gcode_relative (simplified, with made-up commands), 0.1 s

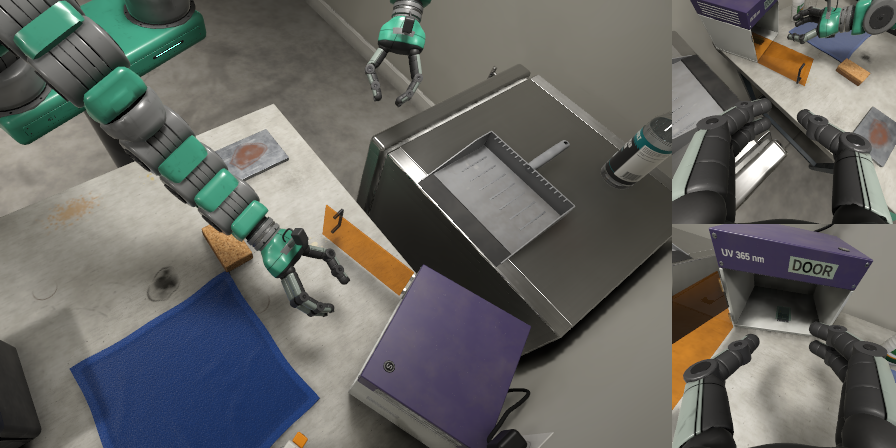R 919 -133 110, 92 8 -37, 17 -97 19, 55, tips 0 -37 146, 12 35 146, -12 36 146. L 770 232 232, 36 -70 -62, -89 -45 0, 28, tips 0 23 146, 12 -22 147, -12 -22 146. Camera 1036 -374 804, -25 44 -86, 79 61 9

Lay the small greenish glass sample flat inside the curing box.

T1 G91 G1 X-5.6 Y-1.3 Z4.4 A0.0 B0.0 C0.0 S55.4
T2 G91 G1 X0.3 Y-1.1 Z0.0 A0.0 B0.0 C0.0 S28.6
